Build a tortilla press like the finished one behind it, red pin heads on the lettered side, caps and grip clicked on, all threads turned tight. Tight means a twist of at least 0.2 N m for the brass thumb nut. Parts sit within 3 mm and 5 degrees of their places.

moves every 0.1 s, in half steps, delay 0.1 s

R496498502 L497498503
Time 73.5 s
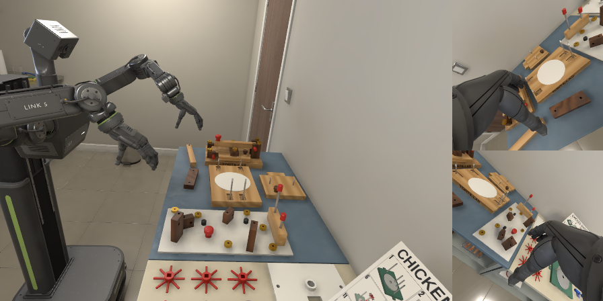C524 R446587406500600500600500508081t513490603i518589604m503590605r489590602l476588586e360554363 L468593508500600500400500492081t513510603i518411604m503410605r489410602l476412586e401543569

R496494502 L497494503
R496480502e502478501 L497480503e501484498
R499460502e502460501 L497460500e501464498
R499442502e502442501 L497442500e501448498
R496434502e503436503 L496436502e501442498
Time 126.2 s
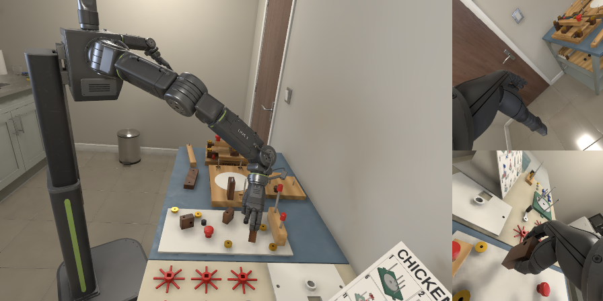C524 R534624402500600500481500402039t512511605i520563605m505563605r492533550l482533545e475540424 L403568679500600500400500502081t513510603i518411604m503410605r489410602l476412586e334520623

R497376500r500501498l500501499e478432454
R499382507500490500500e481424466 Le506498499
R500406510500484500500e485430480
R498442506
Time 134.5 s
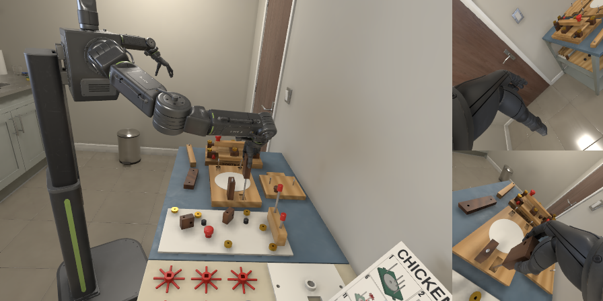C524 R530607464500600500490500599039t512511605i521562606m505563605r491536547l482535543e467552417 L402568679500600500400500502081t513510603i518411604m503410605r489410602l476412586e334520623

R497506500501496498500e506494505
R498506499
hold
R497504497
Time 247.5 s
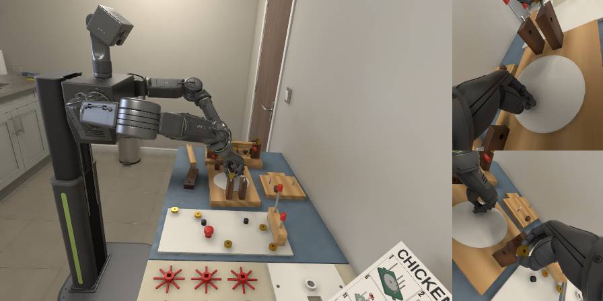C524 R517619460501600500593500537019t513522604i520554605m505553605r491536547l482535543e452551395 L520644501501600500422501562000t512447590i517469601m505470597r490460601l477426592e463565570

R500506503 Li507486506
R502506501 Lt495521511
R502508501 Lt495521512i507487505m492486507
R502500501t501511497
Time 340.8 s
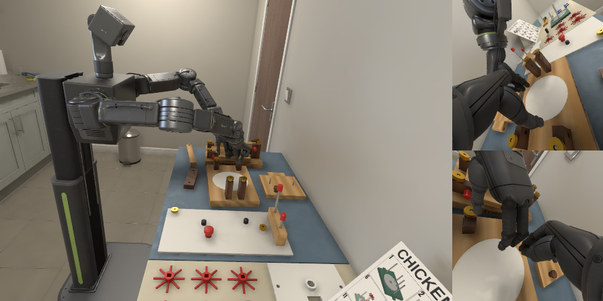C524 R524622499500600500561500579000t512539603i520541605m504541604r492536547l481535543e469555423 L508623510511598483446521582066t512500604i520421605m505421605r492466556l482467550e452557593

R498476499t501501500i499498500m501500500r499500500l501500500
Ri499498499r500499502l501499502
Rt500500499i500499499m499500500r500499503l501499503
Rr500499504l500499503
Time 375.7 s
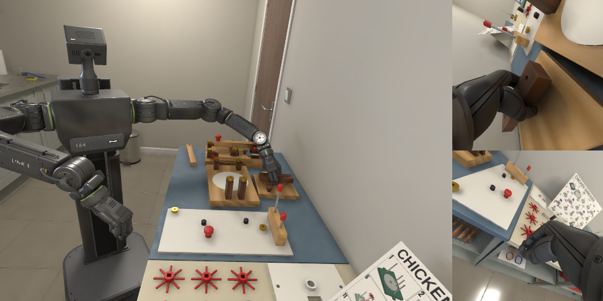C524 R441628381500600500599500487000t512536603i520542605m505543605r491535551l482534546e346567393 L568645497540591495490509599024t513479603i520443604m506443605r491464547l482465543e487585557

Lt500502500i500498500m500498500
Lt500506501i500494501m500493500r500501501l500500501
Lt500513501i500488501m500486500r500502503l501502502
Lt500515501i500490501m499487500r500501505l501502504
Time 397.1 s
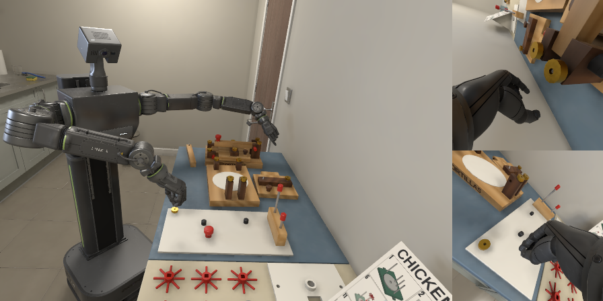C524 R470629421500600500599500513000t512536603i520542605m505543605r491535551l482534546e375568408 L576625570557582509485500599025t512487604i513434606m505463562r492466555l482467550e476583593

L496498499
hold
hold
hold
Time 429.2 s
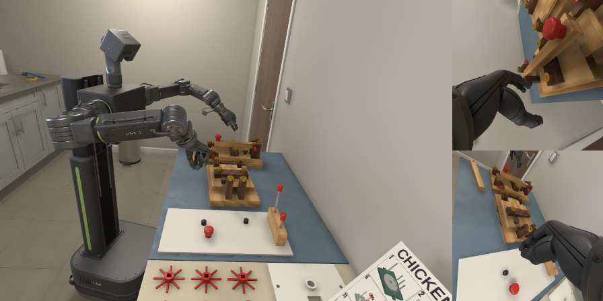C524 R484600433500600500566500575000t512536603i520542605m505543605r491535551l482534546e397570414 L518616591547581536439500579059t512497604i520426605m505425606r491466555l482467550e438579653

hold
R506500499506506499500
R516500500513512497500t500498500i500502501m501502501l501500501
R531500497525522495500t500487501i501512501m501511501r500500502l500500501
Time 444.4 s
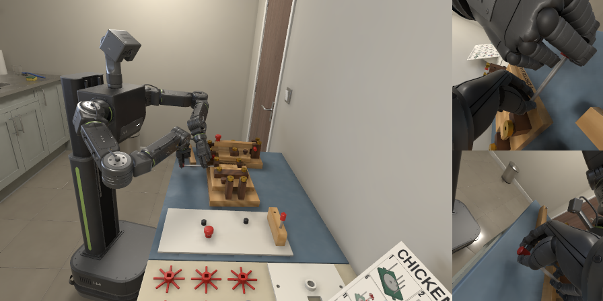C524 R461642514510599501490500600012t513524604i521549606m506549605r491536547l482535543e421607430 L488642517534594504488500599003t513469605i520454606m505453606r492465548l482466544e468588612

L500502503
L499502502
R499500502 L500502500
hold
L501498498
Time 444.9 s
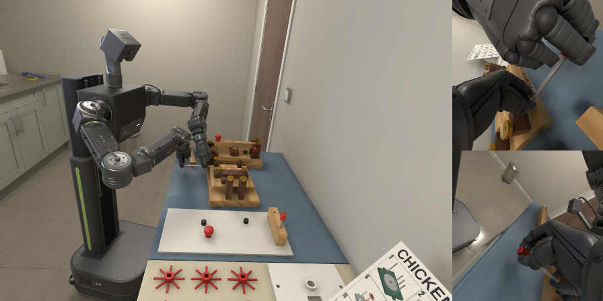C524 R461642514510599501490500600012t513524604i521549606m506549605r491536547l482535543e421607430 L488643517534594504488500599003t513469605i520454606m505453606r492465548l482466544e468588612

R500498500 L500496500
hold
R502498501 L502498501
R502498501
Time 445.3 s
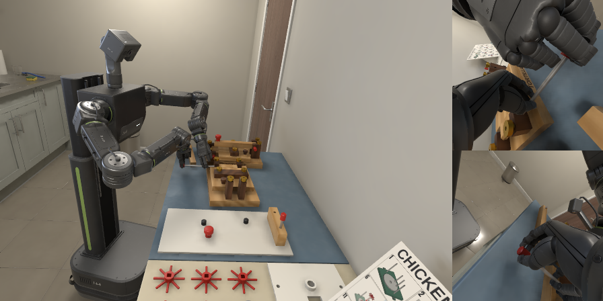C524 R461642514510599501490500600012t513524604i521549606m506549605r491536547l482535543e421607430 L488642517534594504488500599003t513469605i520454606m505453606r492465548l482466544e468588612

R502498501 L503500503
R502498501
hold
hold
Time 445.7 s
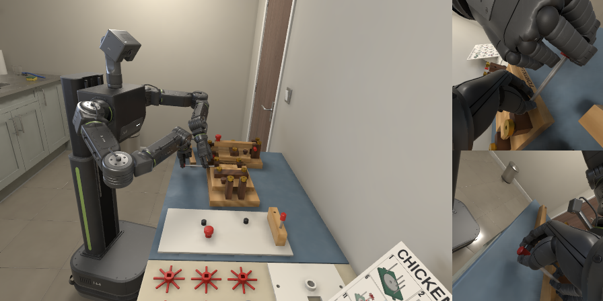C524 R462642515510599501490500600012t513524604i521549606m506549605r491536547l482535543e421607430 L489642517534594504488500599003t513469605i520454606m505453606r492465548l482466544e468588612

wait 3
L499500502
hold
hold
Lt500495499i499502499m500502499
Lt500501500i500501500m500501500
Li500499500m500499500
L499496502t500502500i500498500m500498500
L493482502t500502500i500498500m500498500
L488462505t500503500i500497500m500497500
L493446525t500505500i500494500m500494500r500500502l500500501e493466528
Rt504520493i497489496 L502436548m500495499r500501504e482456547
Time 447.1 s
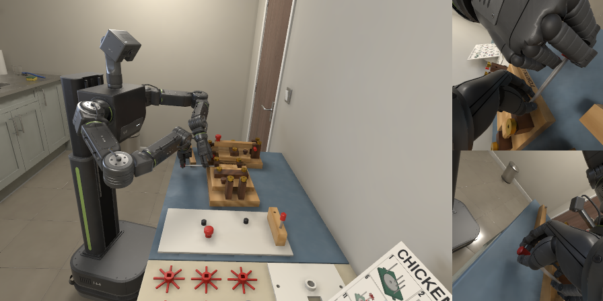C524 R462642515510599501490500600012t513524604i521549606m506549605r491536547l482535543e422607430 L489640517534594504488500599010t513472605i521450606m506450606r492465548l482466544e468587612

L514442568r500501503l501502503
L519450575t500501499l501502503
L518466564i499500500r500500502
L515476545
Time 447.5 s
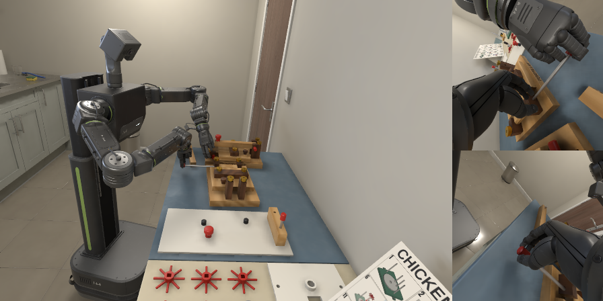C524 R462642515510599501490500600013t514524604i521549606m506549605r491536547l482535543e421607430 L490631526534594504488500599018t513476605i521445606m506445605r492466552l482468547e464581621

L508486525r500500502l500500501
Lr500500502l500500501
hold
hold
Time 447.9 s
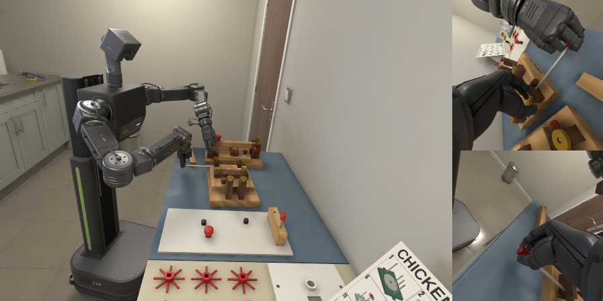C524 R462642515510599501490500600013t514524604i521549606m506549605r491536547l482535543e421607430 L492628532534594504488500599018t513476604i520446606m506445605r492466554l482468549e462579626

R507500501 Ll500499501
R516500503
R520500504501502498500
R519498502
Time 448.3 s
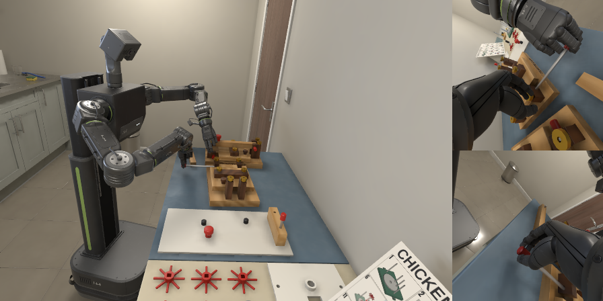C524 R463642515510599501490500600013t514524604i521549606m506549605r491536547l482535543e422607431 L492628532534594504488500599018t513476604i520446606m506445605r492466555l482467550e462579626

R513498503
R509498502
Rt502520493i497489495m499492496
R504498501
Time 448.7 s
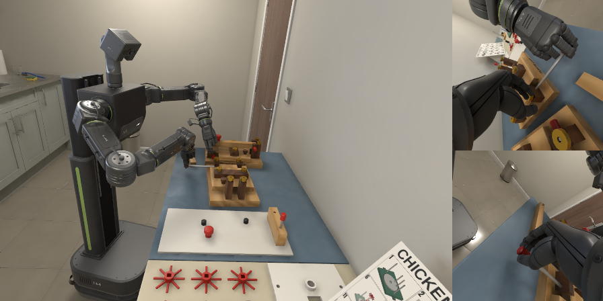C524 R466642515511599501491499600013t514524604i521549606m506549605r491536547l482535543e423607432 L492628532534594504488500599018t513476604i520446606m506445605r492466555l482467550e462579626

hold
R504498501
R504500501
R504500501
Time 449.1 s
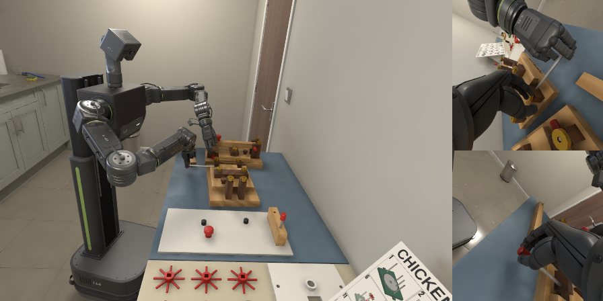C524 R467642515511599501491500600013t513524604i519549606m506549605r491536547l482535543e424607432 L492628532534594504488500599018t513476604i520446606m506445605r492466555l482467550e462579626

R503500500
hold
R500498500
hold
hold
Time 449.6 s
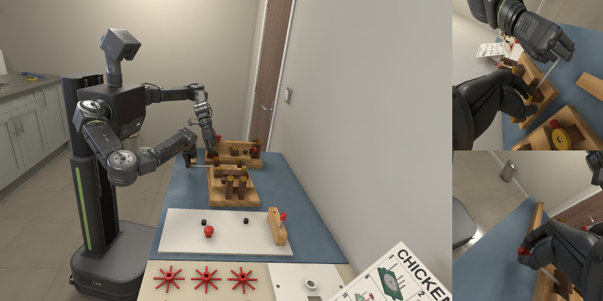C524 R468643515511599501491500600013t513524604i519549606m506549605r491536547l482535543e424607433 L492628532534594504488500599018t513476604i520446606m506445605r492466555l482467550e462579626

R512498502
R527498504
R541498507
R546498507
R549500506
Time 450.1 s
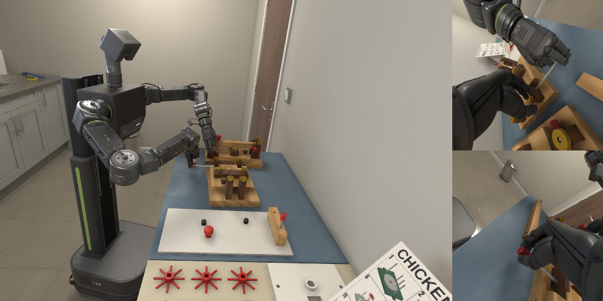C524 R471642516511599502491499600013t513524604i519549606m506549605r491536547l482535543e426607435 L492628532534594504488500599018t513476604i520446606m506445605r492466555l482467550e462579626

R549498506
R549498506
R549498506
R545498505
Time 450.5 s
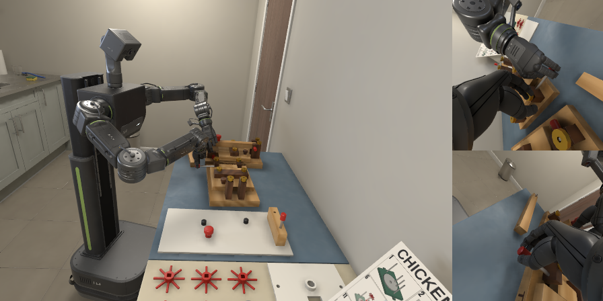C524 R480642517510599502491499600013t513524604i519549606m506549605r491536547l482535543e430607439 L492628532534594504488500599018t513476604i520446606m506445605r492466555l482467550e462579626

R537498505
R525496505
R516496505 Li501497500
R509498505498500499500
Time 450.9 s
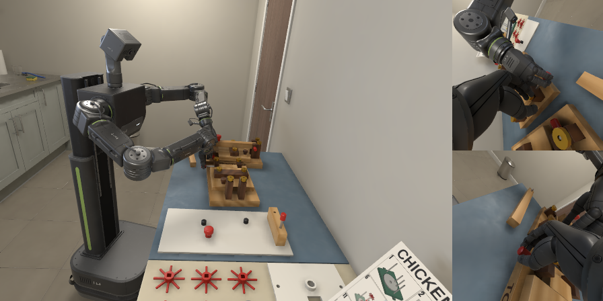C524 R487643517511599502491499600013t513524604i519549605m506549605r491536547l482535543e433607443 L493628533534594504488501599016t513476604i519448605m505447605r492466555l482467550e461579627

R505498504 Li502495500
R505498504 Lm501497501
R505498504 Li501494501
R507498504e511492509 Li501493501
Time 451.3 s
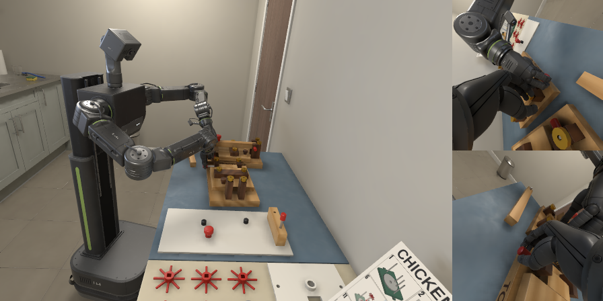C524 R488643518512599502491499600013t513524604i519549605m506549605r491536547l482535543e434607444 L493628533534594504487501599016t513476604i520449604m505447605r492466555l482467550e461579627

R512496504e514488511
R515496504t502520493i499490497 Li501493501m501496500
R516496505 Lm502496501
R515496504t501519494i498489496m499490496 Li501493501
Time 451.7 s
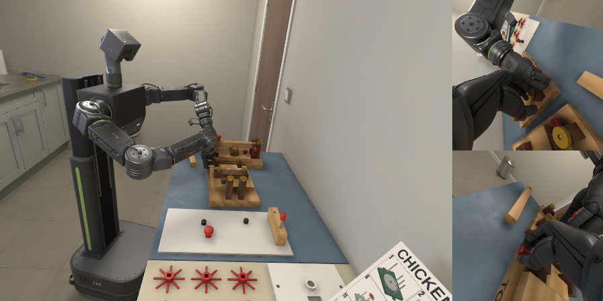C524 R489643518512599503491499600013t513524604i520549606m506549605r491536547l482535543e434606444 L493628533534594504487501599017t513476604i520447605m504447605r492466555l482467550e461580627

hold
Li502494501m502495501
hold
R503496505 Li502494501m503494501
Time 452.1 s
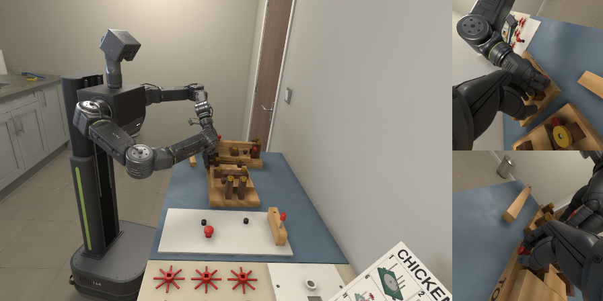C524 R491643518513599503490498600012t513524604i520549606m506549605r491536547l482535543e435606445 L493627533534594503486501599017t513476604i519446605m504448605r492466555l482467550e461580627

Li503494502m503493502
Rt501510497i499494498m499495498 L491494495
Rt501500500i500500501m500499500 L496472499m503492502
Rt500499500i500501500m500501500 L501448506
Rt500499500i500502500m500502500 L507428511m502492501
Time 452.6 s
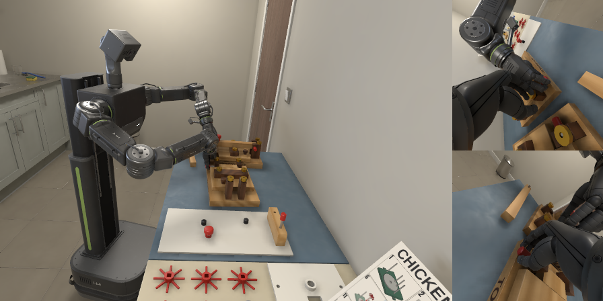C524 R491642518513599503491498600015t513522605i520550606m505550606r491536547l482535543e435606445 L493625533534594503487501599019t513476604i521444606m506445605r492466555l482467550e461579627

R494490501t500499499i500502499m500502499 L509430515i500500499m501496500e492466506
R488472498t500498500i500503500m500503500 L507440511i498504499m498503499e493470505
R484460497t500495500i500508500m500507500r500500501l500500501 L502462507i498505499m498505499
R484458497t500497500i500507500r500498505l500498505e504476493 L500480503m498505499
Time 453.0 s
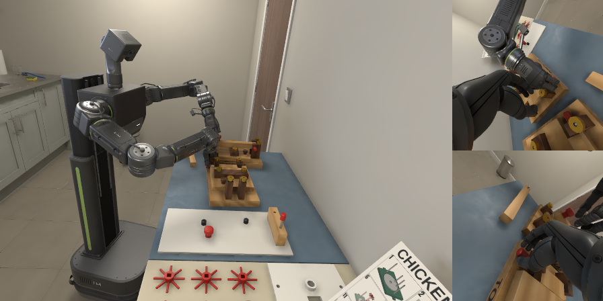C524 R491640518511599501491500600020t513520604i520552606m506553605r491536547l482535543e436605446 L495615535534594504488500599022t513476604i521443606m507441606r492466555l482467550e460574629

R488468498t500501500r500499504l500499503e502476491
hold
R496492499r500500502l501500501
hold
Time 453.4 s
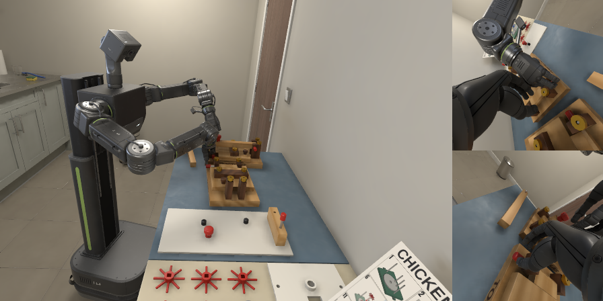C524 R489635518511599501491500600026t513520604i520559606m505558605r491535551l481534546e436601444 L495613536534594504488500599019t513476604i520445606m505445605r492466555l482467550e459573629

hold
Rr500500502l500500501
Rl500500501
Rl500500501 L498498499
Rr500500501l500500501
hold
Rl501500501
Rr500499501
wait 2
Rt500499500i500501500
Rt500493501i499509501m499493495
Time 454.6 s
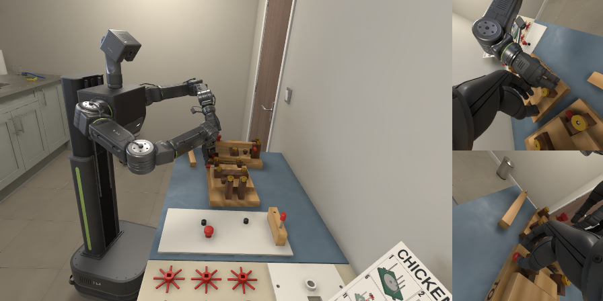C524 R489635518511599501491500600026t513520604i520559606m505558605r491533556l482533550e436601444 L495613535534594504488500599019t513476604i520445606m505445605r492466555l482467550e460573629

Rt499482502i496520501m499482481
Rt500474500i495525499m499481468
Rt500477497i496521497m499488468
Ri498512497m500495480
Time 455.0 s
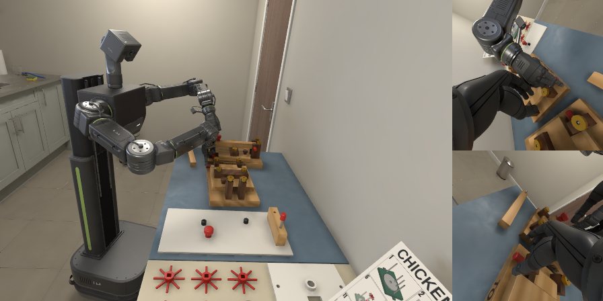C524 R489635518511599501491500600049t512499606i517582606m504539579r491533556l482533550e436601444 L495613535534594504488500599019t513476604i520445606m505445605r492466555l482467550e460573629

Ri498504498
Ri498501499m501499495
Rm501500496
Rt500499500
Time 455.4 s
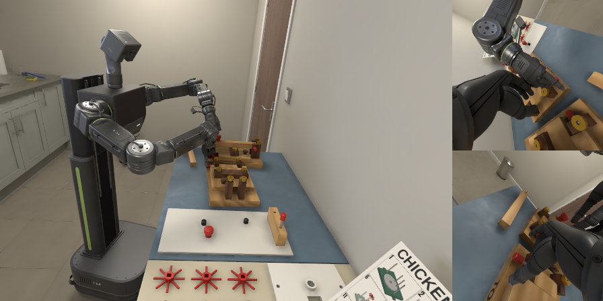C524 R489635518511599501491500600060t512490603i514588604m505536564r491533556l482533550e436601444 L495613535534594504488500599019t513476604i520445606m505445605r492466555l482467550e460573629

hold
hold
R504482488500504497500t500508502i499491502
R512462473497510495500t500512502i499485502
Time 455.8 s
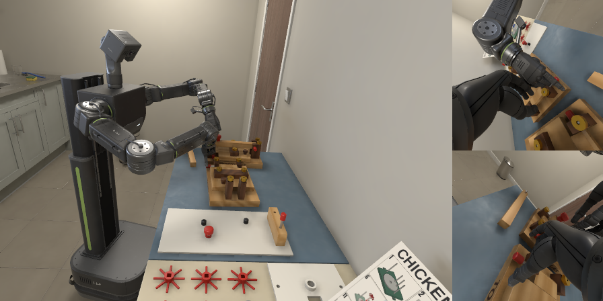C524 R489635518511599501491500600060t512489603i513588604m505536563r491533556l482533550e436601444 L495613535534594504488500599019t513476604i520445606m505445605r492466555l482467550e460573629

R523430449495518488500t500511501i500484501e490444468
R533408429493524484500t500511500i500488500e485424459
R542400408491532480500t500509500i500489500
R549406393491536477500t500510500i500495500
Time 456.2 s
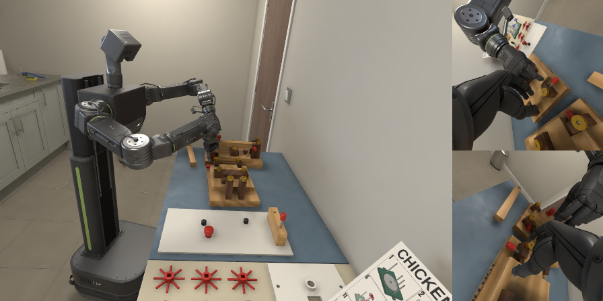C524 R493624509518598497501503600037t513504605i513570605m505536563r491533556l482533550e434594440 L495613535534594504488500599019t513476604i520445606m505445605r492466555l482467550e460573629

R558430379487542474500t500510500i500495500
R564456369487546471500t500508500i500496500
R567480361486548470500t500499500i500495500
R568494360485548467500t500506499i501488498m500500498r500501498l500500499
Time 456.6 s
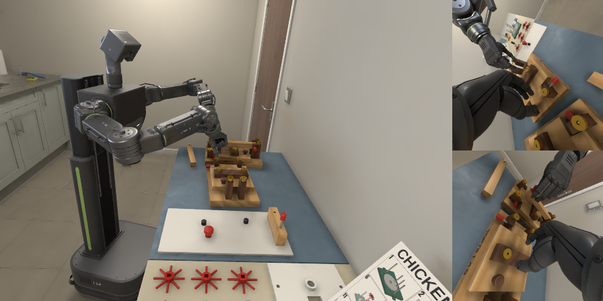C524 R503613489529594485526508596022t513515605i513563605m505536563r491533556l482533550e429586432 L495613535534594504488500599019t513476604i520445606m505445605r492466555l482467550e459573629

R570500358484550466500t500501500i500498500m500501500r500501500l500500501
R570504358484550466500t501510498i501494499m500500499r500500499l500500499
R570512361484550469500t500501500i499505501m500500501r500500501l500500501
R569526362484548469500t500499500
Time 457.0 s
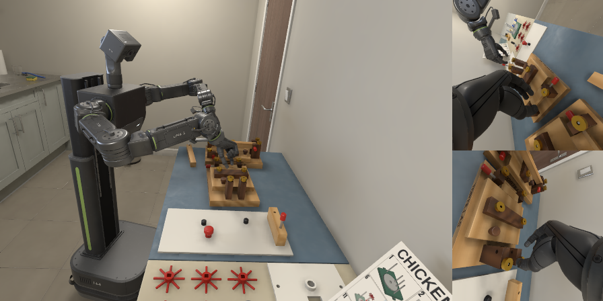C524 R515613465539586467553508584014t513520604i513556605m505537562r491534555l482533549e423586427 L495613535534594504488500599019t513476604i520445606m505445605r492466555l482467550e459573629

R564554374486544470500
R558582385486540473500i500502500
R550604401488534477500
R541610418490530481500
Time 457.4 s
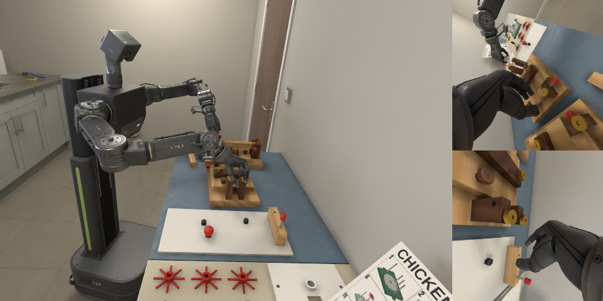C524 R526621443541577451573504568019t513517604i513561605m505536562r491534556l482533550e421590426 L495613535534594504488500599019t513476604i520445606m505445605r492466555l482467550e460573629

R532604438493522484500
R521590458495516488500
R511570478
R504548493
